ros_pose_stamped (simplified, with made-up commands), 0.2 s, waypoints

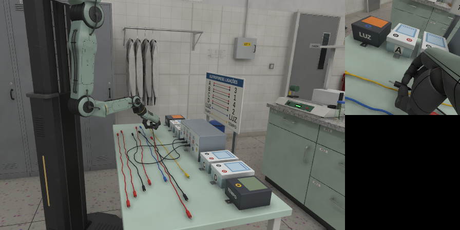R 264 404 42, -15 33 -93, 91 42 0, 0, tips 23 49 128, 24 73 130, 8 53 82, -13 50 72. Base. Camera 680 -1023 528, -18 95 -25, 98 20 3
pose: {position: {x: 0.2637, y: 0.4036, z: 0.0417}, orientation: {x: -0.528, y: -0.829, z: -0.100, w: 0.157}}
gripper: {position: 0.0000}
thumb: {thumb_x: 0.0226, thumb_y: 0.0488, thumb_z: 0.1282}
index: {index_x: 0.0243, index_y: 0.0734, index_z: 0.1302}
middle: {middle_x: 0.0081, middle_y: 0.0526, middle_z: 0.0816}
ring: {ring_x: -0.0134, ring_y: 0.0499, ring_z: 0.0719}
base: {forward: 0.0000, left: 0.0000, turn_left: 0.000}

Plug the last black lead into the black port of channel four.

pose: {position: {x: 0.3081, y: 0.3625, z: 0.1087}, orientation: {x: -0.619, y: -0.759, z: -0.124, w: 0.160}}
gripper: {position: 0.0005}
thumb: {thumb_x: 0.0237, thumb_y: 0.0568, thumb_z: 0.1242}
index: {index_x: 0.0253, index_y: 0.0653, index_z: 0.1262}
middle: {middle_x: 0.0081, middle_y: 0.0526, middle_z: 0.0807}
ring: {ring_x: -0.0134, ring_y: 0.0499, ring_z: 0.0721}
base: {forward: 0.0004, left: 0.0000, turn_left: 0.000}
